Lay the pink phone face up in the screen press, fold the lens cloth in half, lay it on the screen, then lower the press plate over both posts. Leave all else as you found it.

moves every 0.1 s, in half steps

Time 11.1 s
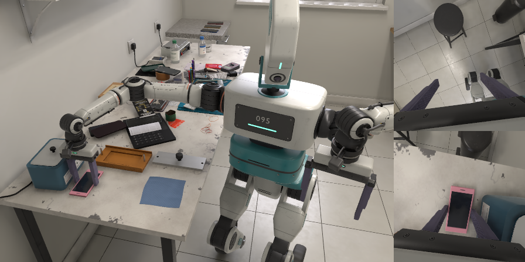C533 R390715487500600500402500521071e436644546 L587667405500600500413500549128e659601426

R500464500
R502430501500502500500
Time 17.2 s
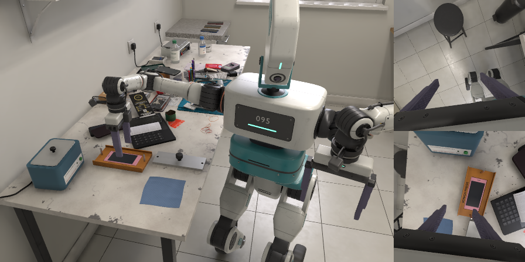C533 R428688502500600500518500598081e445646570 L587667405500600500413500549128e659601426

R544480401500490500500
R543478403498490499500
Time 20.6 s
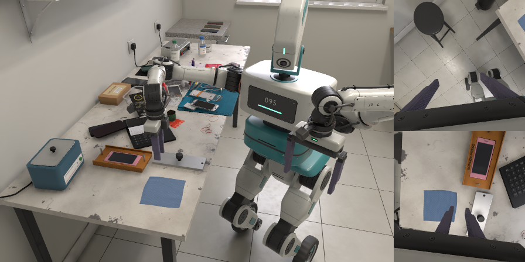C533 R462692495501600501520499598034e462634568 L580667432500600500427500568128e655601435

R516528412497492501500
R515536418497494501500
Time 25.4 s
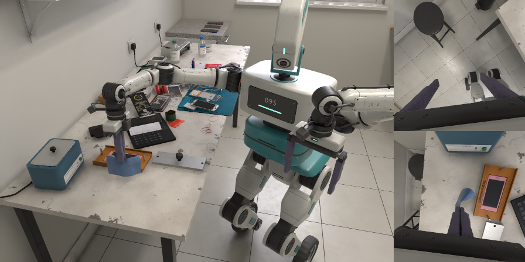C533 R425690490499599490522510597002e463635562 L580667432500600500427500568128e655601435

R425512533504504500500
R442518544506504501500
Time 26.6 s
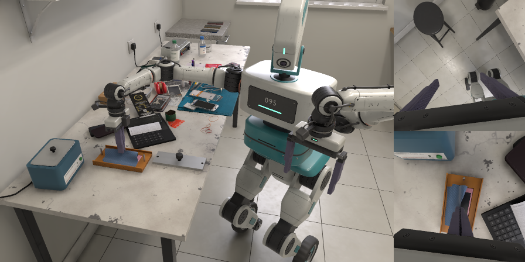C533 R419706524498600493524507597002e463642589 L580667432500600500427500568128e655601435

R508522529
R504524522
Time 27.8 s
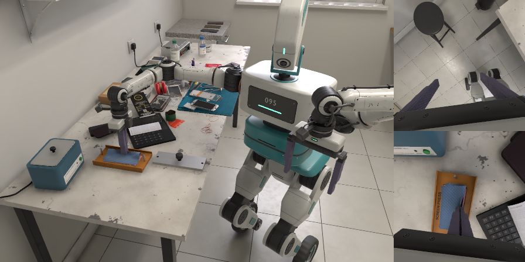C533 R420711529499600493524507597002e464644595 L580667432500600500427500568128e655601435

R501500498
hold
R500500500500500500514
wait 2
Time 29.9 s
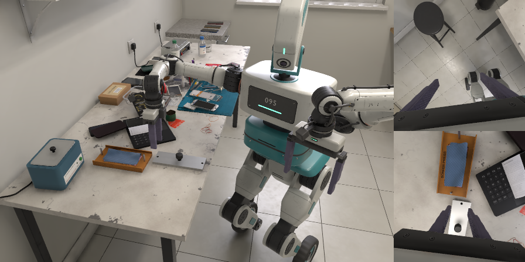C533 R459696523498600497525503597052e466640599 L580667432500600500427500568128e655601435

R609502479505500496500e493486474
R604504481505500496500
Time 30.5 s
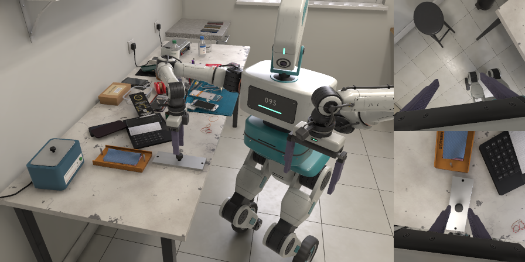C533 R479700519500600500525500597052e464639593 L580667432500600500427500568128e655601435

hold
hold
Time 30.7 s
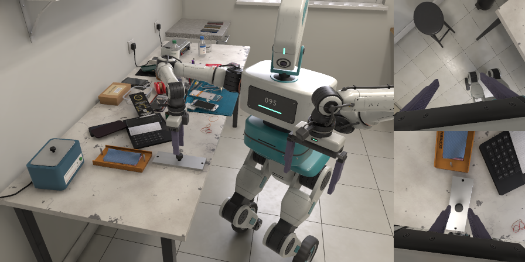C533 R479700519500600500525500597052e464639593 L580667432500600500427500568128e655601435

hold
R502526496
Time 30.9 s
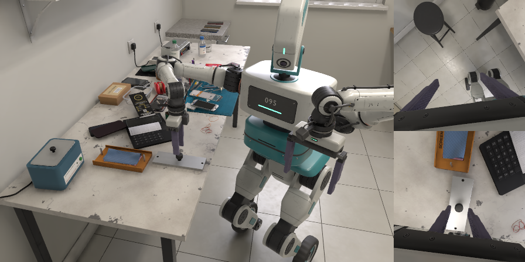C533 R479701519500600500525500597052e464639593 L580667432500600500427500568128e655601435

R505548496
R504554497
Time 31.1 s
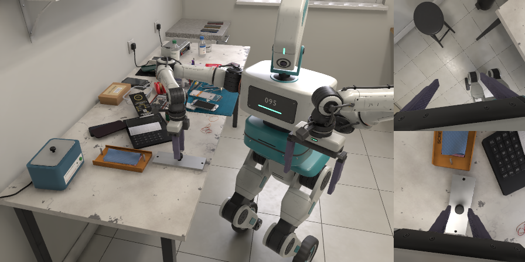C533 R479707519500600500525500597052e464640592 L580667432500600500427500568128e655601435

R501544498
R500526500
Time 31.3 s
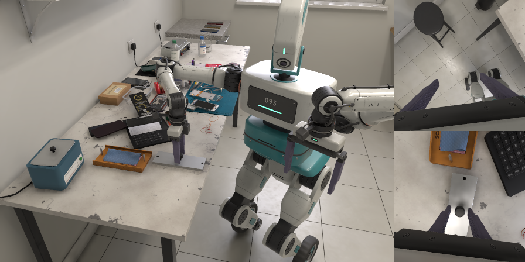C533 R479712519500600500525500597052e464642592 L580667432500600500427500568128e655601435

hold
hold
R500500500500500500460
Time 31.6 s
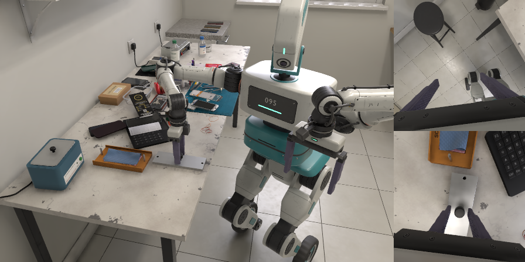C533 R479712519500600500525500597052e464643592 L580667432500600500427500568128e655601435

R500500500500500500460
R500500500500500500460
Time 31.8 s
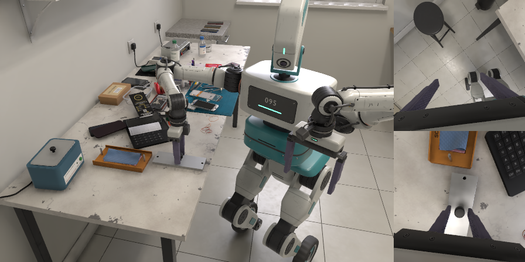C533 R479712519500600500525500597045e464643592 L580667432500600500427500568128e655601435

hold
R500500500500500500476
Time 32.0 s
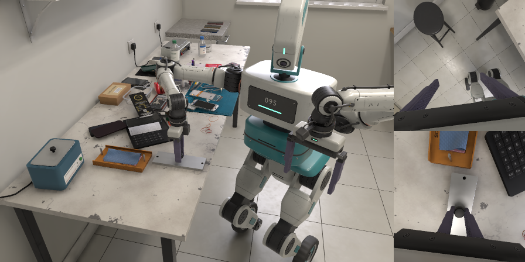C533 R479712519500600500525500597029e464643592 L580667432500600500427500568128e655601435

hold
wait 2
R498470499
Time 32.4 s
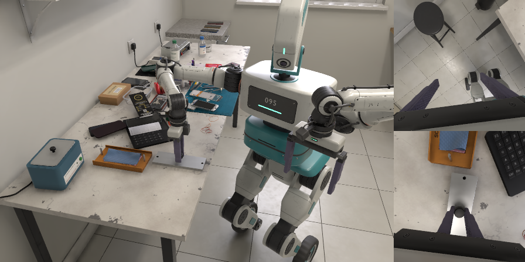C533 R479712519500600500525500597029e464643592 L580667432500600500427500568128e655601435

R498438499
R492414498
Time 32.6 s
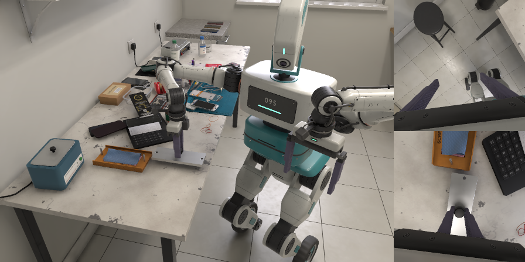C533 R479704519500600500525500597029e464641592 L580667432500600500427500568128e655601435

R479408501
R446438504e504478505
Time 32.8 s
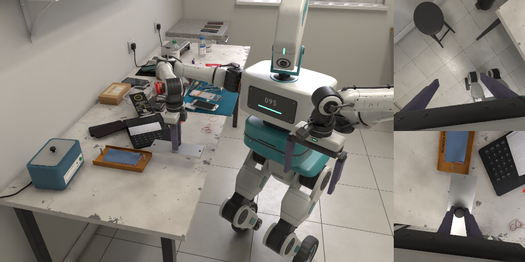C533 R476694519500600500524500597029e464638592 L580667432500600500427500568128e655601435

R415474504e504492511
R400494507e503500508
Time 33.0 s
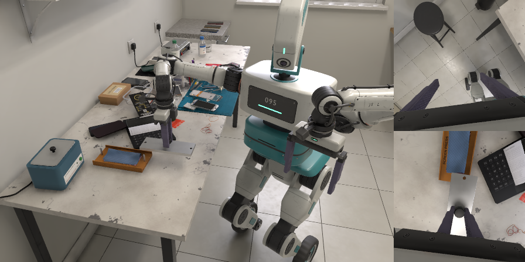C533 R465693519501600500525500597029e464637593 L580667432500600500427500568128e655601435

R400498507
R400496507
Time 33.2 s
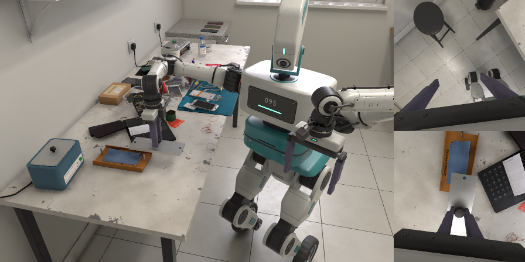C533 R454693520501600500525500597029e464638594 L580667432500600500427500568128e655601435

R398496506
R398498506
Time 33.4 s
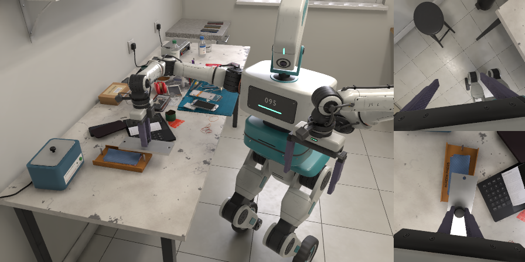C533 R443693521501600500525499597029e464638593 L580667432500600500427500568128e655601435

R399498505
R401496506
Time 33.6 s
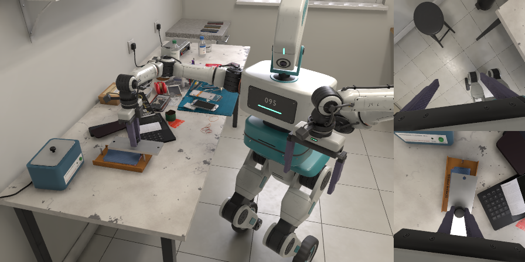C533 R432693522501600500525499597029e463638590 L580667432500600500427500568128e655601435

R405496506
R429506502
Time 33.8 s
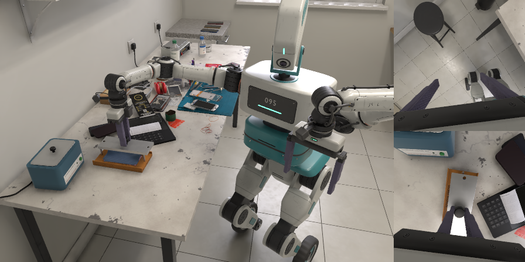C533 R422694523501600500525500597029e463638586 L580667432500600500427500568128e655601435

R457516501
R479516501
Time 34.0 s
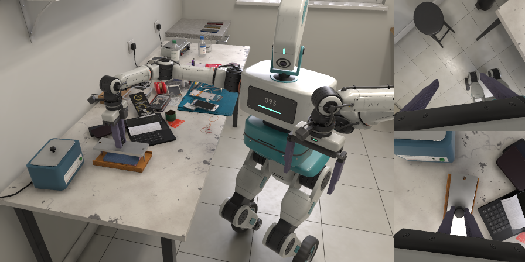C533 R419696523501600500525500597029e462638583 L580667432500600500427500568128e655601435

R494510499
hold
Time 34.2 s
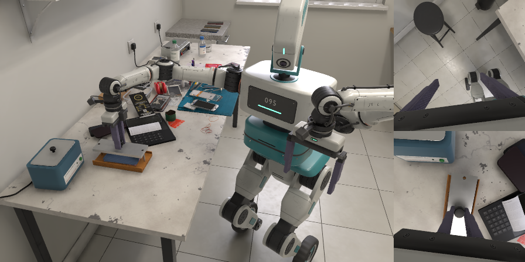C533 R418697523500600500525500597029e462639583 L580667432500600500427500568128e655601435

hold
hold
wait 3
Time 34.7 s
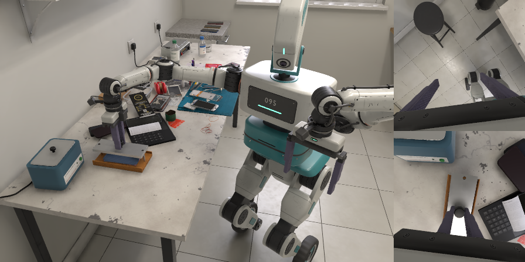C533 R419697523500600500525500597029e462639583 L580667432500600500427500568128e655601435

R504504500
R506512501
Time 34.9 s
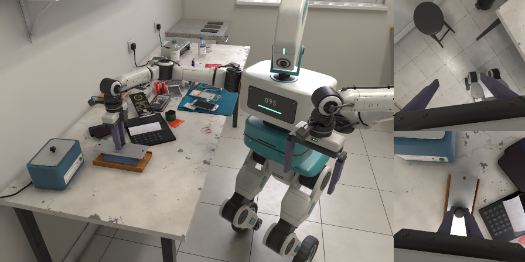C533 R419698523500600500525500597029e462639583 L580667432500600500427500568128e655601435

R504518502
R500522500
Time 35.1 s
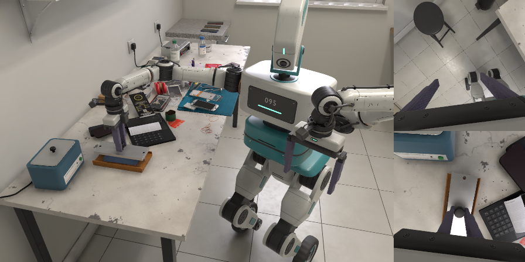C533 R419701523500600500525500597029e462640584 L580667432500600500427500568128e655601435

R500524500
R502522501
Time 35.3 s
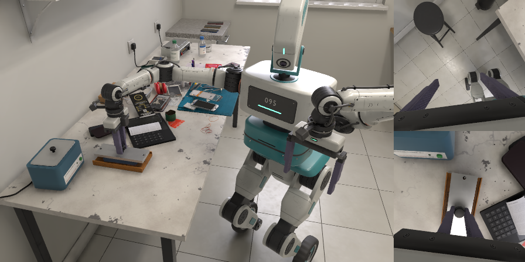C533 R419704523500600500525500597029e462641584 L580667432500600500427500568128e655601435

R500520500
R500520500
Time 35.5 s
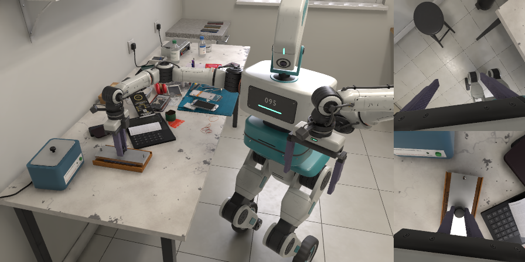C533 R419707523500600500525500597029e462642584 L580667432500600500427500568128e655601435

R500510500
hold
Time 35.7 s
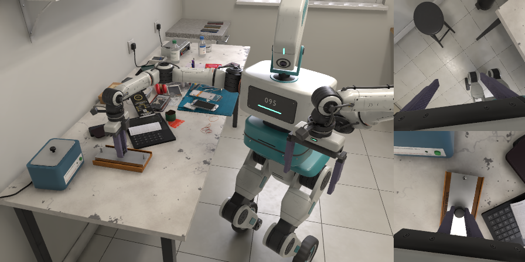C533 R419708523500600500525500597029e462643584 L580667432500600500427500568128e655601435

hold
hold
R500500500500500500523
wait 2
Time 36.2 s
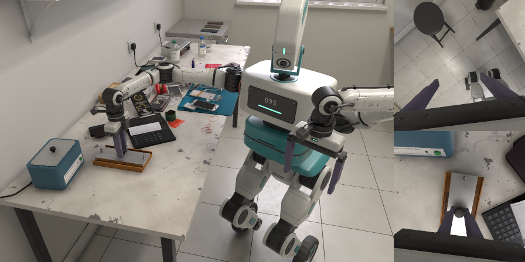C533 R419708523500600500525500597029e462643584 L580667432500600500427500568128e655601435

hold
hold
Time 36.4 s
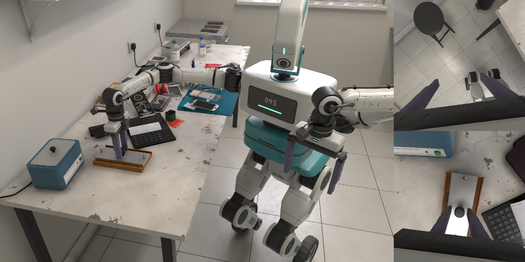C533 R419708523500600500525500597053e462643584 L580667432500600500427500568128e655601435

hold
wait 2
R502496501
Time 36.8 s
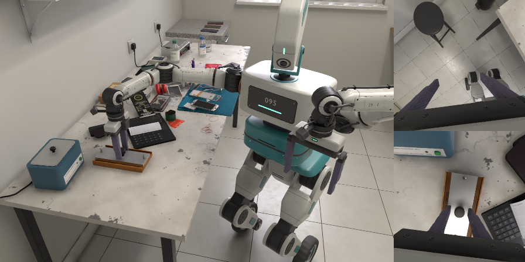C533 R419708523500600500525500597052e462643584 L580667432500600500427500568128e655601435

R500476500
R500450500e500476496
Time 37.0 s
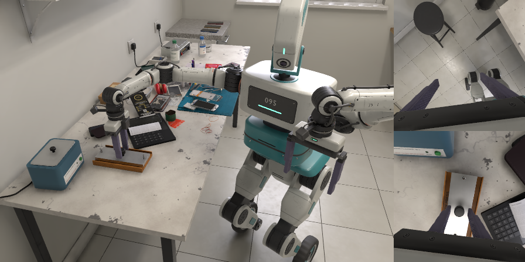C533 R419706523500600500525500597052e462642584 L580667432500600500427500568128e655601435

R500428500
R500416500
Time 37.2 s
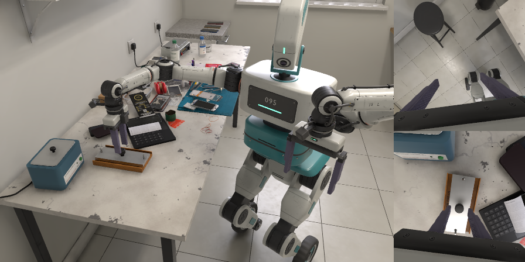C533 R419698523500600500525500597052e462639584 L580667432500600500427500568128e655601435

R500414500
R500418500
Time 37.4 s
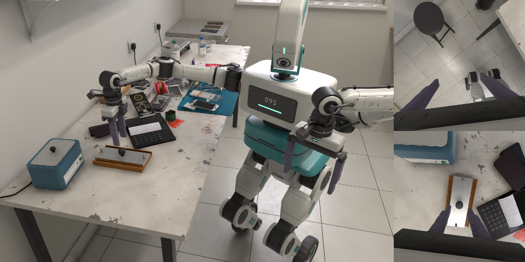C533 R419688523500600500525500597052e462635582 L580667432500600500427500568128e655601435

R500434500
R501454498
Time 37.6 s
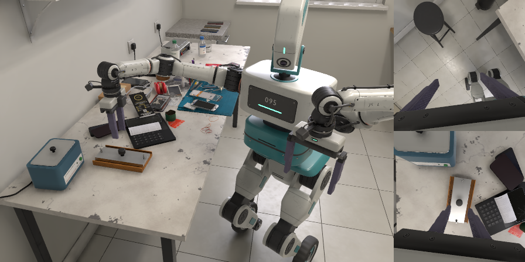C533 R419681523500600500525500597052e463633581 L580667432500600500427500568128e655601435

R500478500
hold
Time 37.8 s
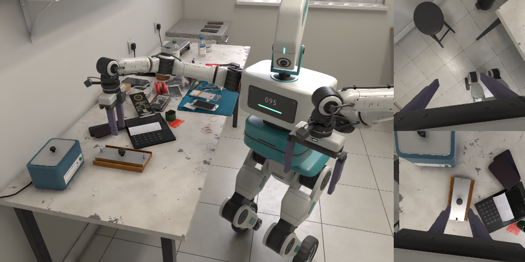C533 R419678523500600500525500597052e463631580 L580667432500600500427500568128e655601435

R500500500
hold
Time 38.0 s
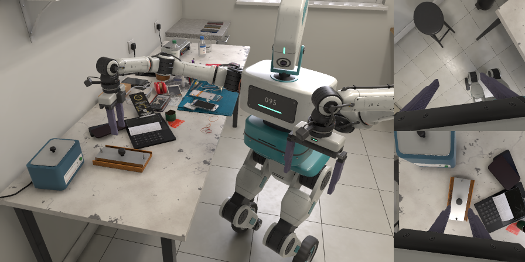C533 R419678523500600500525500597052e463631580 L580667432500600500427500568128e655601435

hold
hold
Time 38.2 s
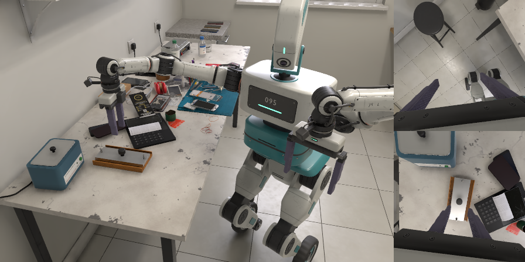C533 R419678523500600500525500597052e463631580 L580667432500600500427500568128e655601435

hold
hold
